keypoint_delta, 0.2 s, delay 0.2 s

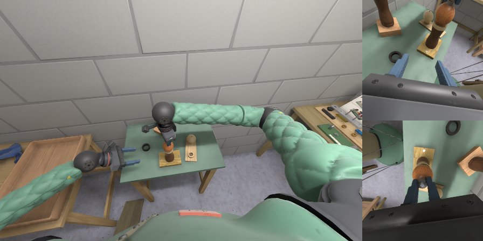R -66 580 352, 0 100 -1, -47 1 88, 21. L -236 648 309, 72 57 39, 48 0 -88, 65. Head -9 49. Camera 789, 0 76 65, 100 0 0

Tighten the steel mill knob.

R500501500502500486496501514 L500500500
